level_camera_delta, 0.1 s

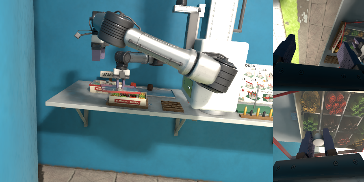R -74 308 1315, -2 100 -3, 98 3 20, 23. L -173 120 1077, 0 100 0, 4 0 100, 94. Base. Camera 407, 2 24 97, 100 -8 0

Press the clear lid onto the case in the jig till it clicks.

R533500499500519500477 L500500500 B500500500
